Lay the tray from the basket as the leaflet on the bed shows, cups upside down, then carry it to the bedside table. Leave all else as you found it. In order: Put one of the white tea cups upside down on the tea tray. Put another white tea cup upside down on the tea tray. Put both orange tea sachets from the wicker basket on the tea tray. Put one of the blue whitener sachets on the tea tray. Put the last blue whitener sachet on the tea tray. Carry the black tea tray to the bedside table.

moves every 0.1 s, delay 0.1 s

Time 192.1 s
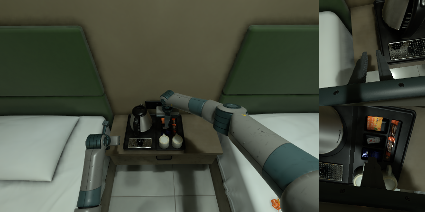C547 R512703396500600507600500501000e563603331 L434698367500583555600500501023e440657246 E498547

R501525499e497528500 L500525499e500527501
R501523499e498526501 L500523499e500527501
R500518499e501524502 L500518499e500526503
R500511499 L500511500e500519503
hold
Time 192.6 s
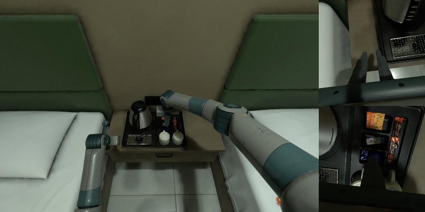C547 R513702396500600507600500501000e564603331 L434697367500583555600500501023e440658247 E498547

hold
hold
hold
R501507499
R502513499
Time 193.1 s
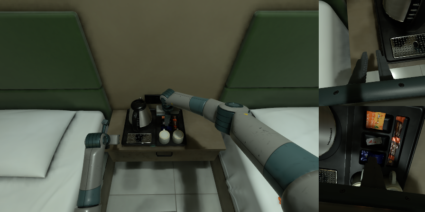C547 R513701396500600507600500501000e564602331 L434696367500583555600500501023e440657247 E498547

R502516499
R501514499
R500512499
R500511499
R500511499
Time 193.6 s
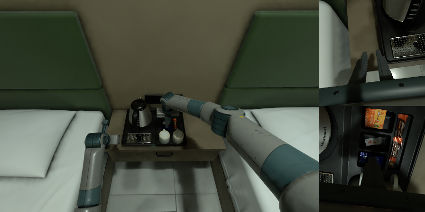C547 R513707396500600507600500501000e560605330 L434696367500583555600500501023e440657247 E498547

R499510499
R497510499
R496508499
R497505499
R499502499500501501520
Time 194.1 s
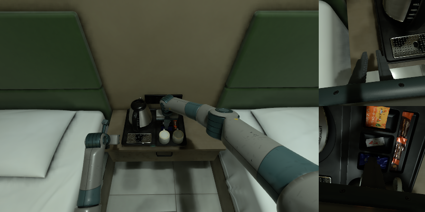C547 R512711396500600507600500501000e557606329 L434696367500583555600500501023e440657247 E498547

hold
R500499499500500500500
hold
R500497499
R500489500
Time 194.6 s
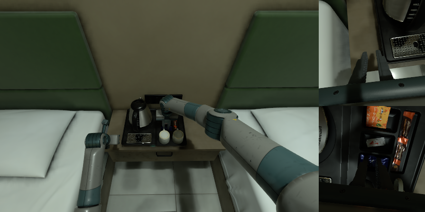C547 R512712396500600507600500500020e556607329 L434696367500583555600500501023e440657247 E498547

R501479501
R502467502501500500500
R504459502503500500515
R510452500506500500500
R517445499510500501500
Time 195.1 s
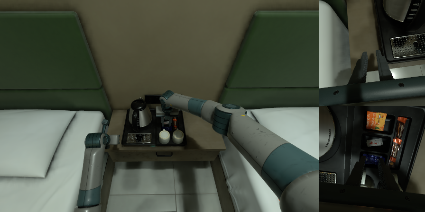C547 R512702397500600509600500501035e562603331 L434696367500583555600500501023e440657247 E498547

R526441494512500501500
R533439489513500501500
R536442485513500500500
R536445484512500500500 L500499499
R531455485510500500500
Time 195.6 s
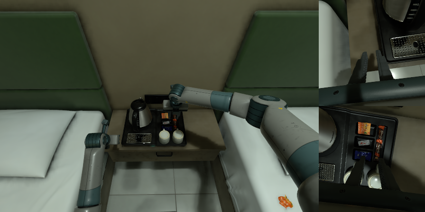C547 R525677394500596527600500501035e594592331 L434696368500583555600500501023e440657247 E498547

R524464488508500500500
R515478492
hold
hold
hold
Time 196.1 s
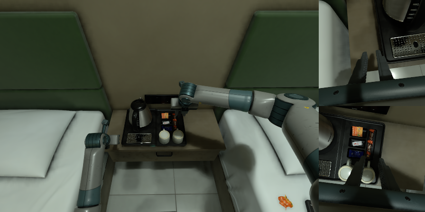C547 R531668391500594534600500501035e604588328 L434696367500583555600500501023e440657247 E498547

R500498499
hold
R502498496 L500495498
R507496489 L499486495
R515494479 L498473492
R523491469 L497460488
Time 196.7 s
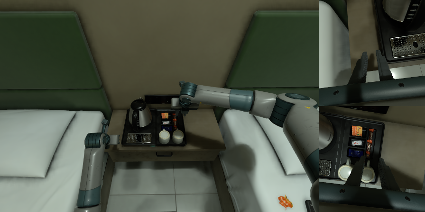C547 R532667389500594534600500501035e607588327 L434694367500583555600500501023e440657247 E498547

R529489461 L497450486
R533487455e541491477 L496443484
R533487454 L496442483
R531487456 L495445483
R527489462 L496452485
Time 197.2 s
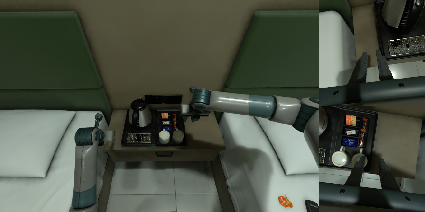C547 R544663374499594535600500501035e623585318 L432674361500583556600500501023e437657249 E498547

R522491469 L496461489
R515494478 L498473492
R508496487 L499485495
L499493497
L499497499
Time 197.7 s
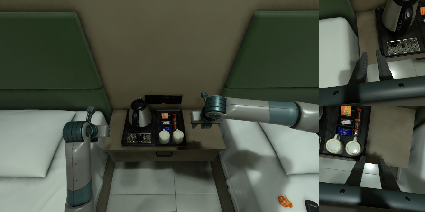C547 R551661364500594534600500501035e630584312 L431662358500583555600500501023e436656252 E498547

hold
hold
hold
hold
hold
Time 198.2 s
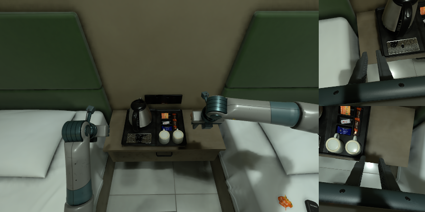C547 R551660363500594534600500501035e630584312 L431661358500583555600500501023e436656253 E498547

hold
hold
hold
hold
hold
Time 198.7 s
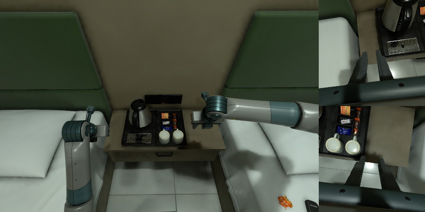C547 R551660363500594534600500501035e630584312 L431661358500583555600500501023e436656253 E498547

done
